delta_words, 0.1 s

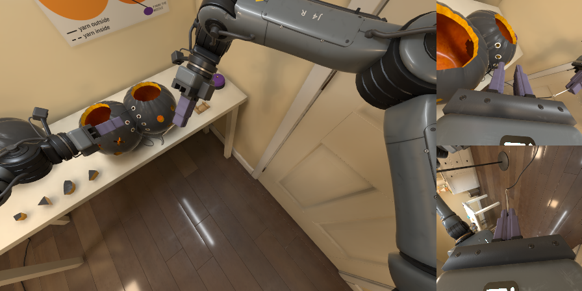R -97 354 254, -43 69 -58, 41 72 56, 2. L -307 420 293, 52 38 76, 77 -60 -23, 22. Base. Camera 631, 0 89 46, 100 0 0

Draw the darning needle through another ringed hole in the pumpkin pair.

R right 0 close 2 L right 28 down 7 near 20 tipaway 17 cw 11 B500500500
